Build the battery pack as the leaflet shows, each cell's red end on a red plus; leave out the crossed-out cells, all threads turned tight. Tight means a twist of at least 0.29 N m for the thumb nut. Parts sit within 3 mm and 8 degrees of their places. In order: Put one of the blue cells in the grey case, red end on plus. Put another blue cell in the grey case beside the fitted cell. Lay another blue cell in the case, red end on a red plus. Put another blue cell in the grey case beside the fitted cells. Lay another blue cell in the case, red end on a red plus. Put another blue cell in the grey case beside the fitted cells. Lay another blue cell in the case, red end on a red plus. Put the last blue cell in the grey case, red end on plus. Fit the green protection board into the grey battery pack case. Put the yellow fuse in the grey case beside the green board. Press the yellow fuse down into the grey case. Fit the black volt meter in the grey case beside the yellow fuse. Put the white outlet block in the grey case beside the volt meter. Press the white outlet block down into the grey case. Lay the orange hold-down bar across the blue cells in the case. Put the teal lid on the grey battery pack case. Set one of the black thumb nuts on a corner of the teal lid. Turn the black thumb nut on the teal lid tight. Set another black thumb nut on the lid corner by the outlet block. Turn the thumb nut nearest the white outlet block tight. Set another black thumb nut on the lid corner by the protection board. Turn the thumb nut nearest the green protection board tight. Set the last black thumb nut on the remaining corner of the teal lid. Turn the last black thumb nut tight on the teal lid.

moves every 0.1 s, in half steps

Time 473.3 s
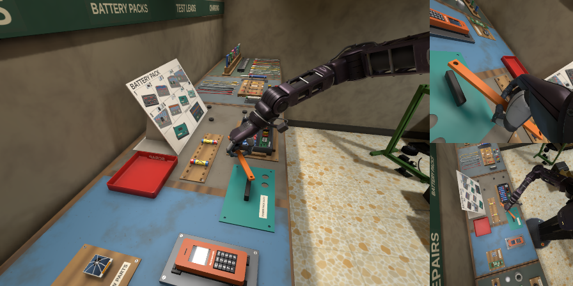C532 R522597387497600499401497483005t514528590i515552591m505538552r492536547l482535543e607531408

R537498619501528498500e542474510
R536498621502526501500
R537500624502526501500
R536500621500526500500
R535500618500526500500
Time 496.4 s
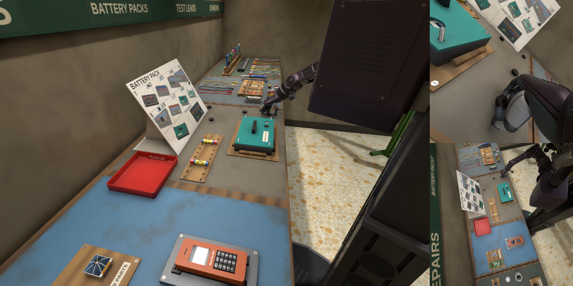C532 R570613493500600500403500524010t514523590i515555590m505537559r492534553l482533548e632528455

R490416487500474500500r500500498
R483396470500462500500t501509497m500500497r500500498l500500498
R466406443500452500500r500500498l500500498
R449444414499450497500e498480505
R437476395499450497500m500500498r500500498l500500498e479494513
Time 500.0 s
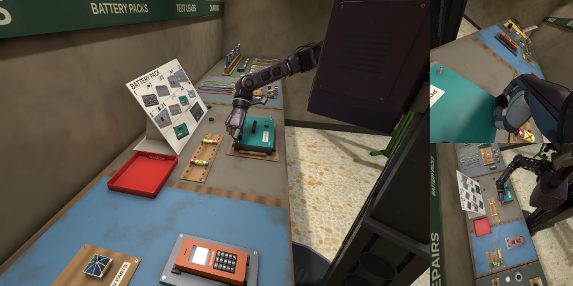C532 R523602417500600500459500409011t514523590i514556591m505538552r491536547l482535542e590539458

R501506498t499496501i499504500
R511506494
R521506492t500498500i500502500
R529504493t500499499m500499504r500499503l501498502
R527500499m500498506l500498504
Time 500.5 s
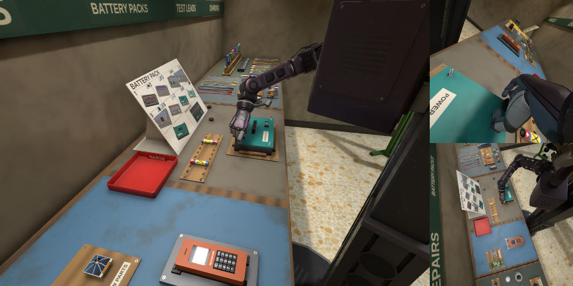C532 R528603416500600500459500409016t514519590i514560591m505537555r491535548l482534543e594540458

R496500514t500499500m500499507r500499506l500499503
R463500529m500500505r500499503l500500505
R444500543m500500504r500500502e460496497
R442498547m500500502r500500502e458494497
R460500506e466502494
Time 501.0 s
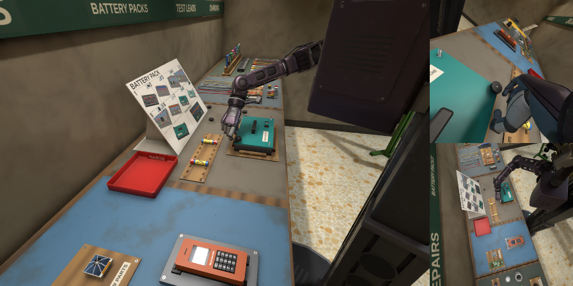C532 R519603424500600500459500409017t514518590i514561591m505536562r491534553l482533549e588539458

R483500451r500500502e475506493
R515500432l501500501
R540498444m500500501r500500501
R551498455r500500501
R553500456t504501500
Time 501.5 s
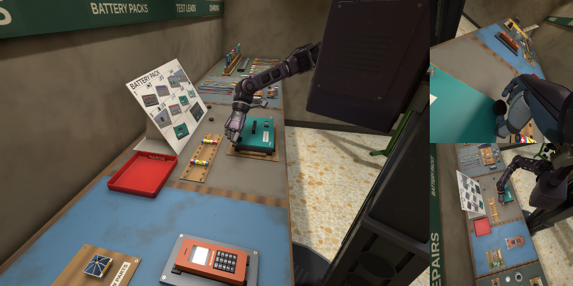C532 R523603413499600501458501409020t505516592i514560591m505536562r491534555l482533550e589540458

R547500484t510503498
R523500528t507505497
R488500556t502501499
R459500552t499500500
R445500550
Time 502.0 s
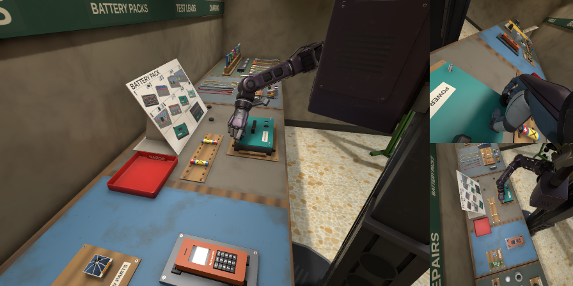C532 R524603419500600499459499409019t515519590i514565592m505536563r491534555l482533550e592539458

R444500547e458494497
R462500503i500494499
R482500448
R512498433
R540498445
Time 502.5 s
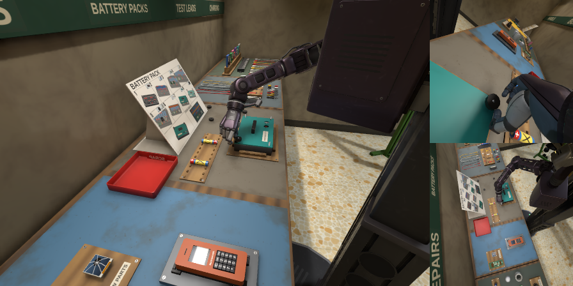C532 R519603415500600500459500409017t513518590i514560591m505536563r491534555l482533550e585539457

R553500454
R553500456t503502500i500501500
R544500485t508505499
R520498533t504505499
R488500556t501501500
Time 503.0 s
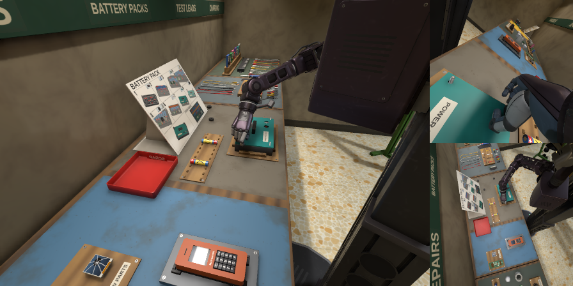C532 R529603415500600500459500409017t515519590i514561591m505536563r491534555l482533550e594539459

R459502552t499500500
R445500550e460496497
R443498545i499497500e460494497
R462500503i500493499e465500495
R481500450i500498500
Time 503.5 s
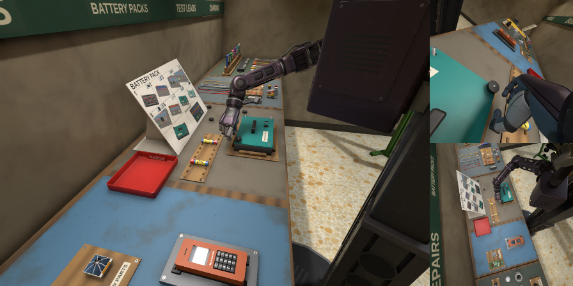C532 R518603421500600500459500409017t514518590i514560592m505536563r491534555l482533550e586538458

R514498434
R540498444
R552500453
R553500456
R547500484t509504499
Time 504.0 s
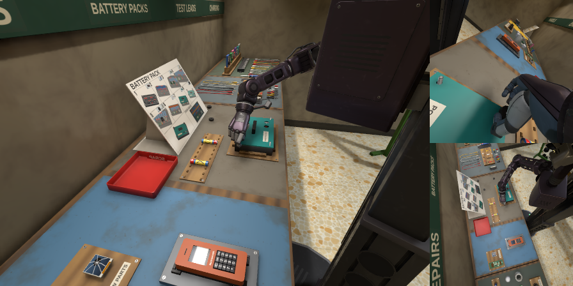C532 R527603410500600500459500409019t512516591i514560592m505536563r491534555l482533550e590539458

R525500528t506505498
R489500554t502501500
R459500554t499500500e476492500
R445500550e460494497
R442500547
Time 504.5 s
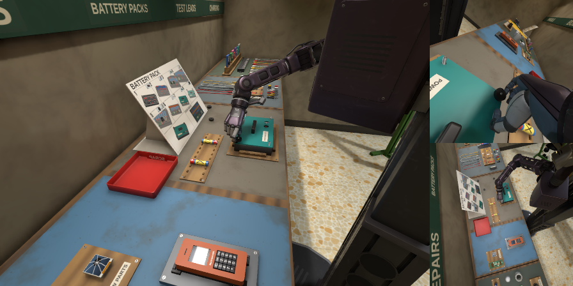C532 R521603422500600500459500409018t514519591i514563592m505536563r491534555l482533550e590537459

R460502502i500494498
R483500449i500498499
R514498434
R540498445
R552500453
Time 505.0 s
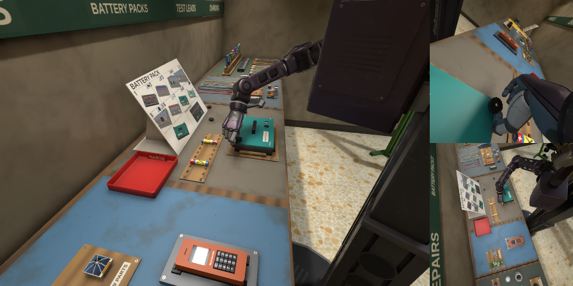C532 R522603414499600501459501409019t507517591i514560591m505536563r491534555l482533550e587539458

R553500456t504501500
R546500485t510504499e532492508
R525500528t507506497
R487500553t501502499
R459500552t499500500
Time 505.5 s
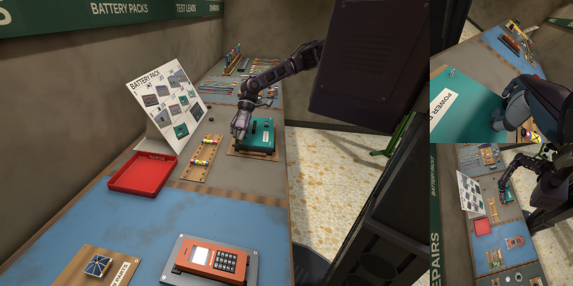C532 R527603417500600500459500409016t515520590i514560591m505536563r491534555l482533550e593537459

R445500550
R443498554i500498500
R466500537i500494499
R488500512
Ri500499500
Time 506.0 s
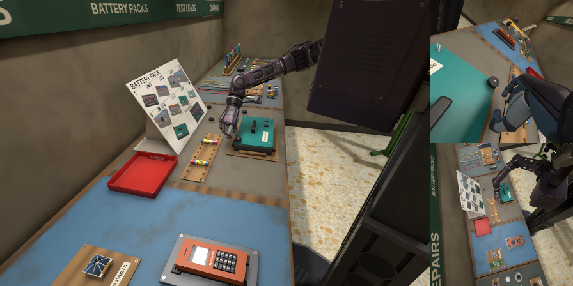C532 R518603426500600500459500409017t514519590i514560591m505536563r491534555l482533550e586538458

Ri500501500
Ri500501500
hold
hold
R501500498
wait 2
R495500463
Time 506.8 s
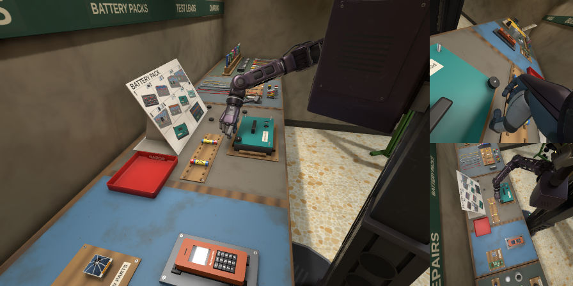C532 R518603426500600500459500409017t514519590i514561591m505536563r491534555l482533550e587538458

R494500430
R515500428e497498501
R539498447
R553498456
R554500456
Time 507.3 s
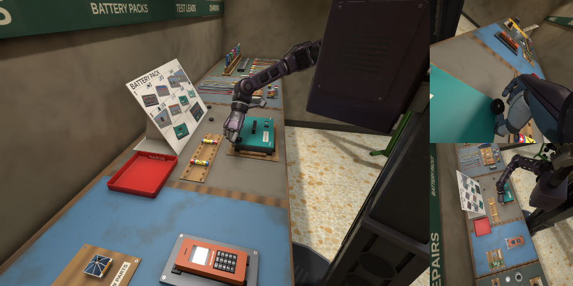C532 R523603413499600501458501409020t505516592i514561591m505536563r491534555l482533550e588537459

R547500484t510503498
R523500528t506504497
R486500555t501501499
R459502554
R445500550
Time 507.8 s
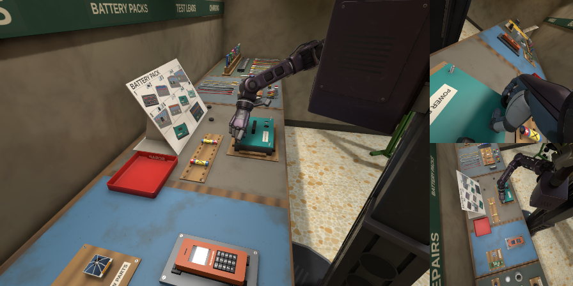C532 R526603418500600499459500409018t515519590i514563592m505536563r491534555l482533550e591537459

R445500545502502501500t499500501
R460500502i500493499e465496495
R481500450i500497500
R514498434i500499500
R541498446
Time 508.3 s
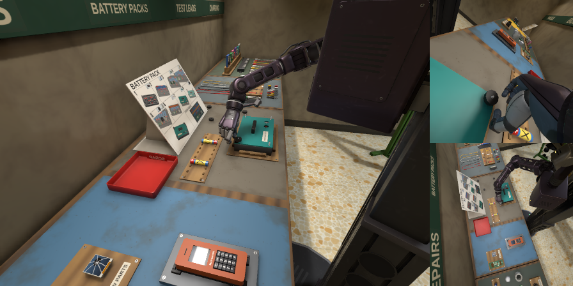C532 R517603417500600500458500409016t514519591i514559591m505536563r491534555l482533550e584537458

R553498454i500501500
R553500456t504501499
R544500485t509504498
R521498531t505504497
R488500556t501501499
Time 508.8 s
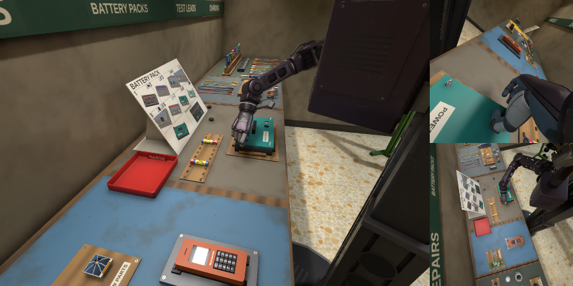C532 R529603413500600500458500409017t515519590i514560592m505536563r491534555l482533550e593537460

R461502553t499500500
R446502548
R443500545e459498495
R460500502i500493499e463498495
R483498451e472500494
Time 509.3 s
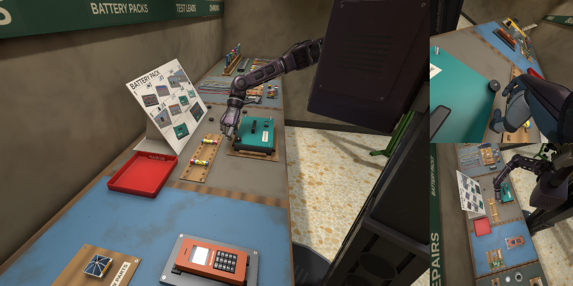C532 R518603423500600500458500409017t514519590i514561592m505536563r491534555l482533550e585537458

R514498434i500499500
R540498445i500501500
R552500453i500501500
R554500456
R547500484t509503499
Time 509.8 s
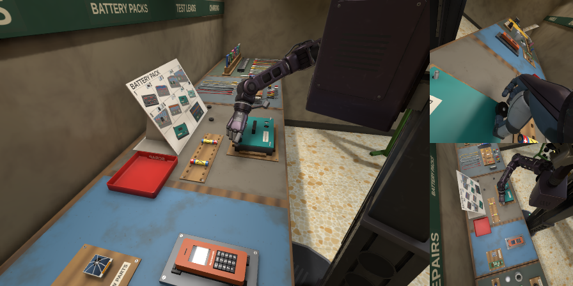C532 R526603411500600500458500409020t511515592i514560592m505536563r491534555l482533550e589537459

R522500529t506505498
R489500554t501501500
R459502552t499500500
R446500548e464498497
R442498547e460494497
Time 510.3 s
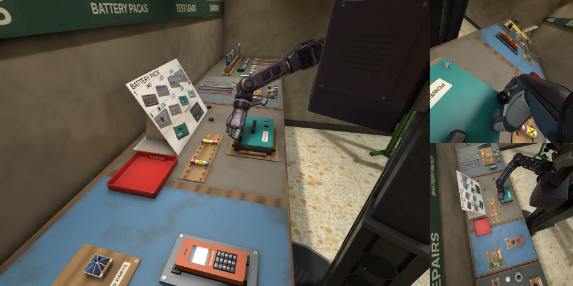C532 R523603420500600500459500409020t514519591i514566592m505536563r491534555l482533550e589536459

R459500504i500493499
R483500449i500498500
R515498432
R540498445
R551500455
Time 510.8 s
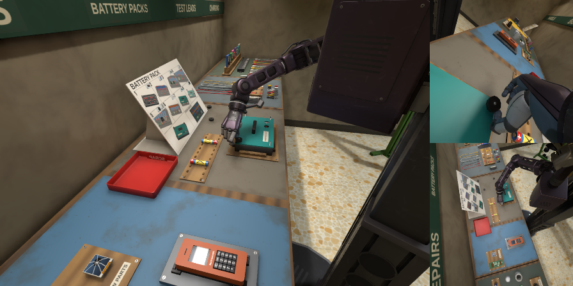C532 R520603415500600500458500409017t513518591i514560592m505536563r491534555l482533550e586536459

R553500456
R543500482t509504499
R514498524t506506498
R464500552t501502499
R426502548t499500500e447500492
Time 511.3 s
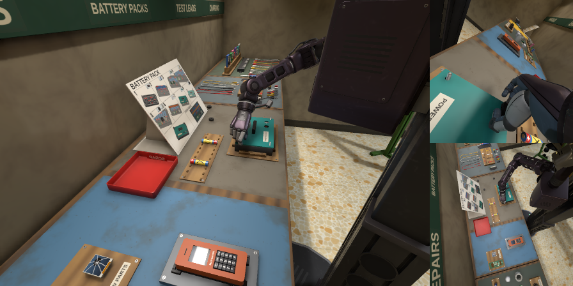C532 R526603416500600500458500409016t515520590i514560592m505536563r491534555l482533550e590536460

R435502517
R471498487
R515498467
R544498460
R553500456
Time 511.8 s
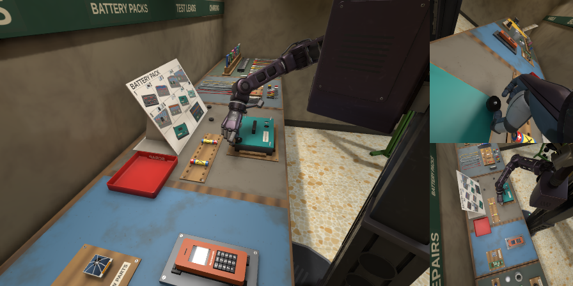C532 R520603415500600500458500409017t513519591i514560592m505536563r491534555l482533550e586536459

R552500453
R542500479t509503498
R514500522t507505497
R464500552t502501499e484490502
R426500548t499500500
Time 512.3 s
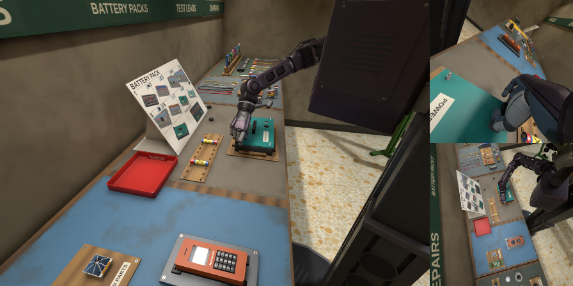C532 R528603414500600500458500409017t515519590i514560592m505536563r491534555l482533550e590535460

R434500516
R472500485
R516498468
R540498463
R536500474
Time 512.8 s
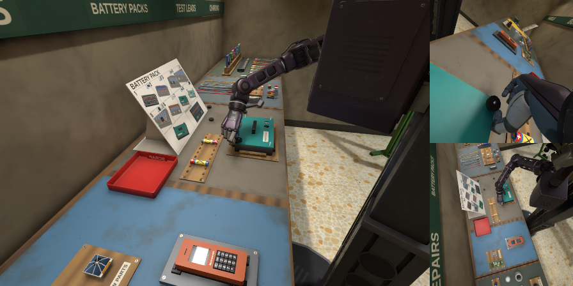C532 R520603414499600501458500409017t509518590i514560592m505536563r491534555l482533550e585535459

hold
Rt509501500
Rt512501500
R513502486t513502500
R529502469t515502499
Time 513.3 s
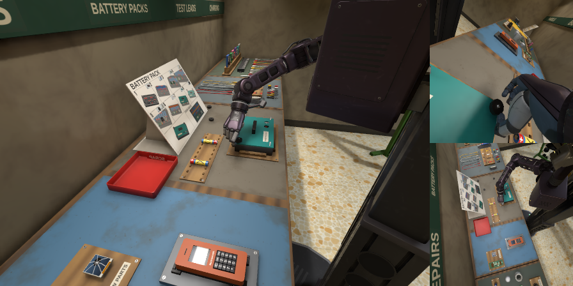C532 R521603414499600501459500409018t505517591i514560592m505536563r491534555l482533550e586535459

R543502458t516503499
R537504481t519505498
R520502509t522508496
R487498529t509506496
R473500527t496500500e485494500
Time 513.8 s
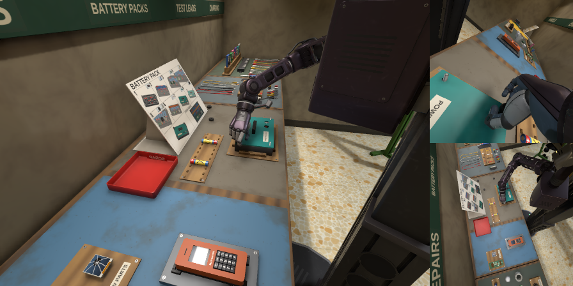C532 R526603414500600500459500409015t523520589i514560592m505536563r491534555l482533550e590535460

R477502516t492498502
R490500507t493498502
hold
hold
R502500495500498500500t500505500i501495500
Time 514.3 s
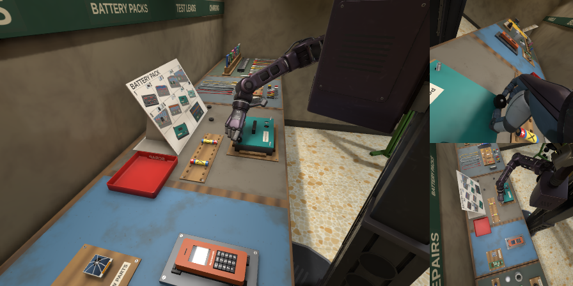C532 R523603416500600500458500409017t515519591i514560592m505536563r491534555l482533550e588534460

R503500493500496500500
Ri501495500
Rt500499499i500499499
R500498496t500507497i501492496m500500498r500500499l500500499
Rt501516493i503485492m500500497r500500498l500500498
Rt502521490i504481489
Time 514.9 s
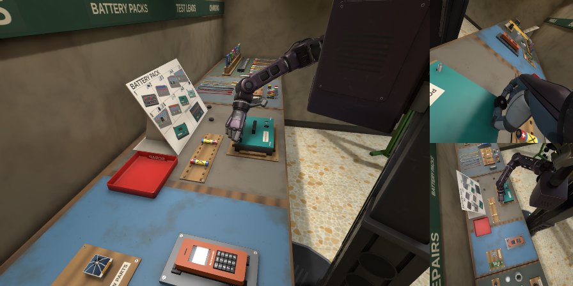C532 R523603416500600500460500408011t515522591i516555591m505536560r491534554l482533549e587535460

Rm500500497r500500498l501500498
Rt502522489i503480488r500500498l501500498
Rm500500497r500500498
R499498497500502500500r500500498l500500498
R501498498500512500500m500500497r500500498l500500498
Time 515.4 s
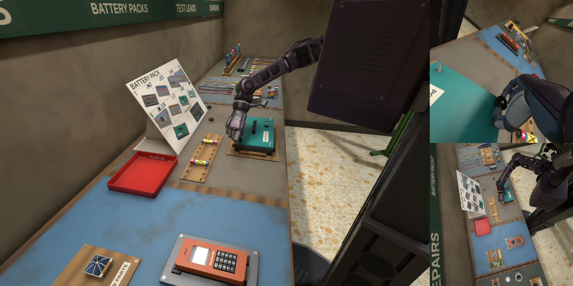C532 R524603416500600500459499409010t515523591i515555591m505536557r492534551l482533546e588535460

R501498498500524500500
R501498498501530498500m500500498r500501498l500500498
R499498497503532499500
R499498497502532501500t504521488m500501498r500501498l500501498
R501498498500532500500
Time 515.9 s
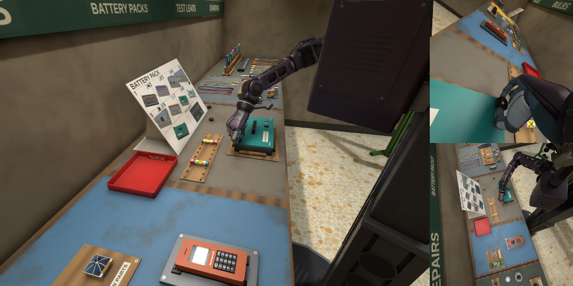C532 R524603416500600500436500423009t511524591i516555592m505537553r492535548l482534543e592534460

R501498498500532500500
R501498498503532499500
R501498498503532499500t509521488r500501499l500501500
R501498498501532498500
R501500498500532500500
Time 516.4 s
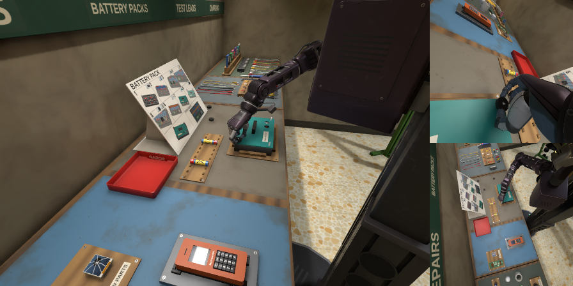C532 R524603416500600500417500444009t508524591i516554591m505537553r492536547l482535543e597537460

R501500498500534500500
R501500498503534499500
R501498498503534499500t511521487
R500498500501534498500
R500498500500532500500
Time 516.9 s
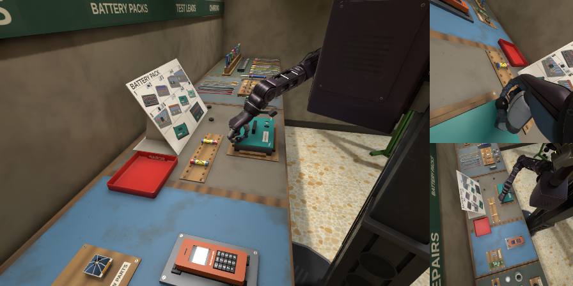C532 R523603416500600499405500469009t508524591i517554592m505537553r492536547l482535543e601543457

R501498498502520501500t512521487
hold
hold
Rt510517491i501483491
Rt504506498i500494498
Rt500499500i500501500
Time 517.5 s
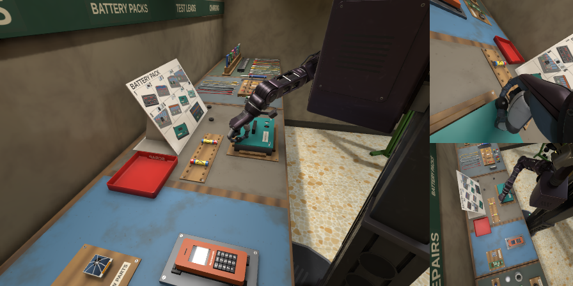C532 R524603416499600500403499474009t508524591i517555592m505537553r492536547l482535543e603545456

Rt499497500i499503500
R501500498501502498500t500495500i500505500
Rt502490500i498510500m500499504r500499504l501498502
Rt504493499i497507499m500499506r500499503l500499502
Rt504496499m500499506r500498506l500499505
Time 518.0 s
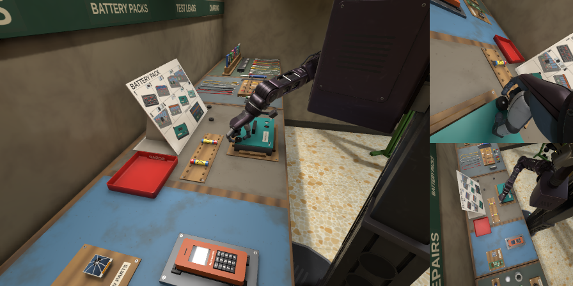C532 R524603416500600500403500475023t509515591i515564592m505536556r492535550l482534544e603545456

Rt503500500m500500505r500500503l500500503
R499498497t502500500i499500500m500500504r500500503
Rr500500502l500500501
R499496497l500500501
R497490501l500500501
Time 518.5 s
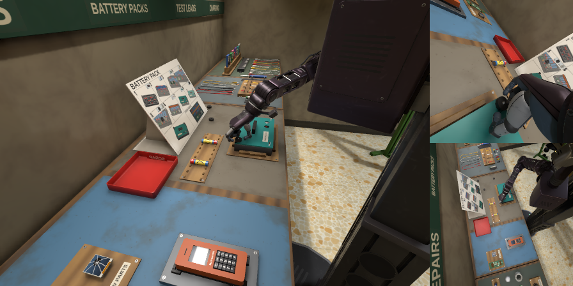C532 R524603416500600500403500475023t513514590i513565591m505536562r492534554l482534548e602545456

R493476516500506500500r500500501l501499502e498480510
R484466537500516500500
R471474570500528500500
R458488600500538500500
R451496616500544500500
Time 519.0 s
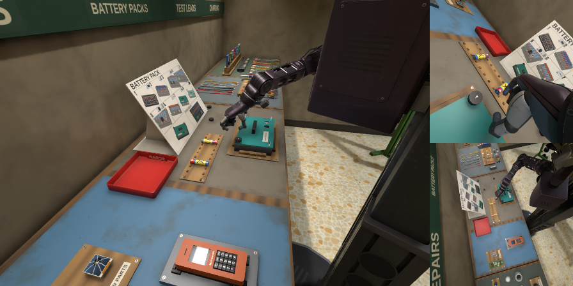C532 R518597430500600500400500493023t513514590i513565591m505536562r492534555l482533550e602541458

R449498620500546500500
R449500620502548501500
R448500621502548501500e460494502
R449500620503546499500
R450502618503546499500
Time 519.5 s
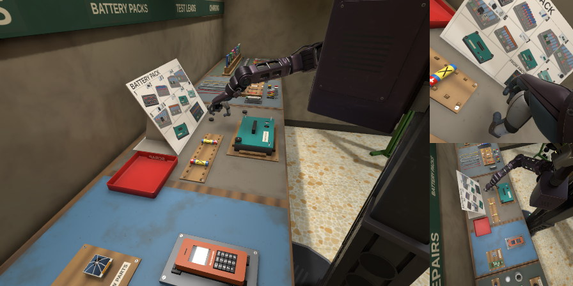C532 R505597462501600499406501534023t513514590i513565591m505536562r492534555l482533550e593539458

R456516605502542501500
R464534587502538501500
R476550553502530501500
R488556521502522501500
R496538505
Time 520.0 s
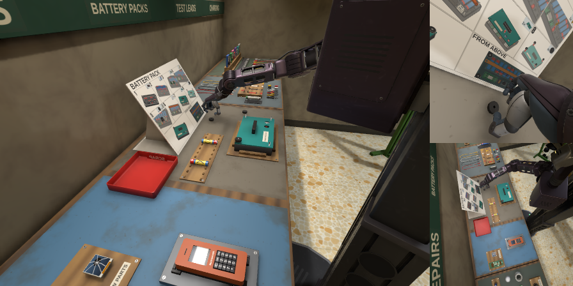C532 R497606481500600499421501561023t513514590i513565591m505536562r492534555l482533550e580544454

R501516498503504499500
hold
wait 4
R499498497
hold
hold
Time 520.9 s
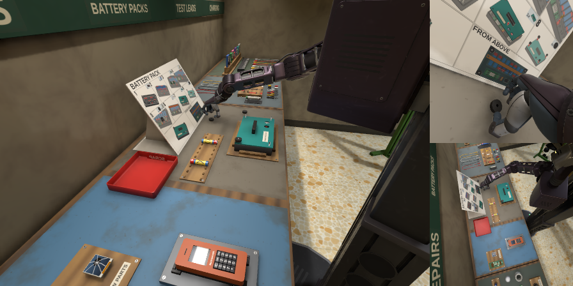C532 R497608481501600500422501562023t513514590i513565591m505536562r492534555l482533550e579545453

R502498501
R503500503
R501506503
R500514500
R501520498
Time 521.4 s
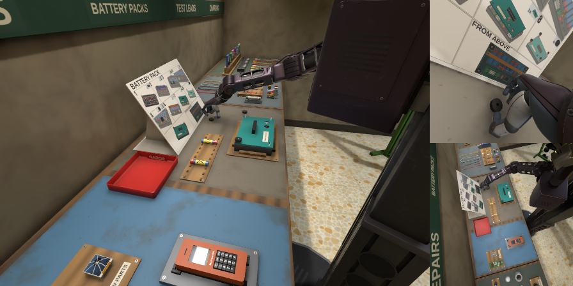C532 R497610482500600500422501562023t513514590i513565591m505536562r492534555l482533550e578546452

R502520496
R501518498
R499514497
hold
hold
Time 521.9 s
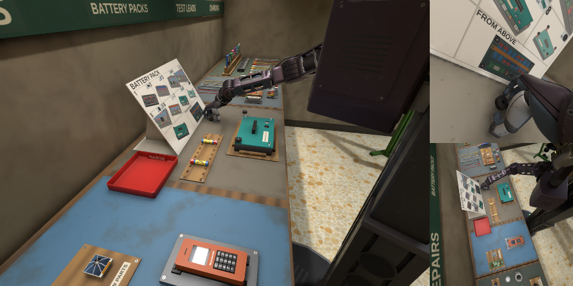C532 R497614481501600500422501562023t513514590i513565591m505536562r492534555l482533550e577547451

hold
R501498498t502511500i502488500
hold
Rt501509500i501490500
Rt500502500i499500500
Rt499497499i500496498m500500499l500500499
